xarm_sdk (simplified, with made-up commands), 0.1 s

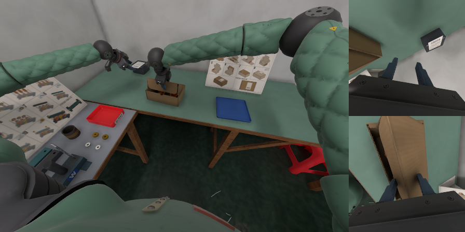R 750 213 136, 42 -4 -91, 90 -9 42, 53. L 833 473 187, 70 -20 -68, 62 65 45, 48. Base. Camera 139 24 547, 65 14 -75, 22 -98 0
right.set_servo_cartesian([749.8, 212.7, 135.7, 155.0, 0.0, 84.2])
right.set_gripper_position(412)
left.set_servo_cartesian([832.9, 473.4, 186.8, 146.6, 35.2, 115.5])
left.set_gripper_position(371)
base.move(0.0, 0.0, 0.0)

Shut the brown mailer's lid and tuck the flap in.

right.set_servo_cartesian([742.1, 213.1, 120.2, 149.2, 0.2, 84.2])
right.set_gripper_position(409)
left.set_servo_cartesian([859.8, 486.3, 178.8, 145.5, 29.8, 109.9])
